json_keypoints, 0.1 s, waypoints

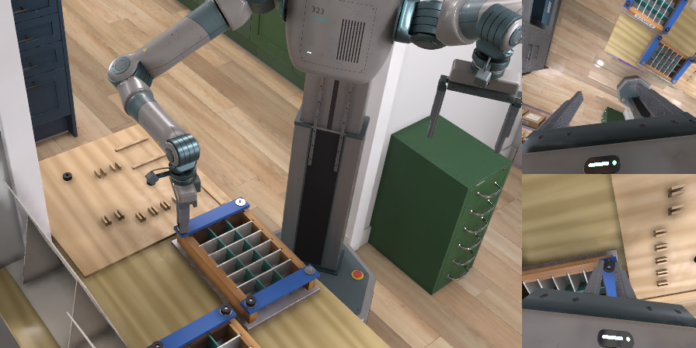R 543 -281 949, 0 0 -100, -83 -56 0, 25. L 576 359 1454, 0 0 -100, 0 -100 0, 128. Base. Camera 1837 225 2320, -74 -17 -65, -28 96 7
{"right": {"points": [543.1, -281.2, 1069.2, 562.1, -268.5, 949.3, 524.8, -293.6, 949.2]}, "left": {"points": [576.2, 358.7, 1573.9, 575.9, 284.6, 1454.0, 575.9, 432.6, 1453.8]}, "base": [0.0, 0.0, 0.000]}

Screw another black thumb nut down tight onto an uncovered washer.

{"right": {"points": [542.4, -280.5, 1069.3, 556.9, -268.5, 949.3, 528.4, -292.2, 949.3]}, "left": {"points": [576.4, 358.4, 1573.9, 576.3, 284.3, 1454.0, 576.3, 432.3, 1453.8]}, "base": [-0.1, 0.0, 0.000]}
